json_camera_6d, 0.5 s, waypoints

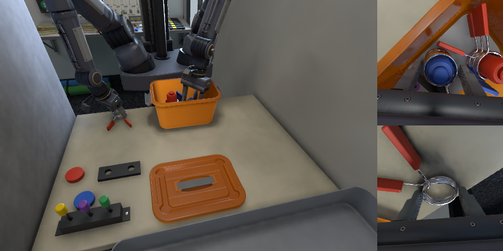R -319 -62 904, 18 51 84, -86 -34 39, 63. L 11 -95 834, -17 83 52, -81 -42 40, 65. Base. Camera 557, 1 -77 -64
{"right": {"position": [-0.319, -0.062, 0.904], "rotation": [-0.482, 0.794, -0.371, -0.856, -0.339, 0.390], "gripper": 0.063}, "left": {"position": [0.011, -0.095, 0.834], "rotation": [-0.559, 0.354, -0.750, -0.811, -0.423, 0.405], "gripper": 0.065}, "base": [0.000, 0.000, 0.000]}

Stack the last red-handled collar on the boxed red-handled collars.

{"right": {"position": [-0.315, -0.077, 0.891], "rotation": [-0.485, 0.793, -0.367, -0.854, -0.341, 0.392], "gripper": 0.053}, "left": {"position": [0.012, -0.107, 0.825], "rotation": [-0.559, 0.354, -0.750, -0.811, -0.424, 0.404], "gripper": 0.065}, "base": [0.000, 0.000, 0.000]}
